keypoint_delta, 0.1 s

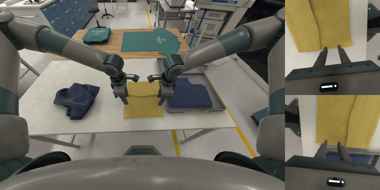R 107 498 316, -6 100 2, 0 -2 100, 44. L -101 498 321, 5 100 4, 0 4 -100, 44. Base. Head 0 54. Camera 1384, 0 82 58, 100 0 0

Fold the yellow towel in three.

R500510457500500506500499497 L501510451500500506500499497 B500500500
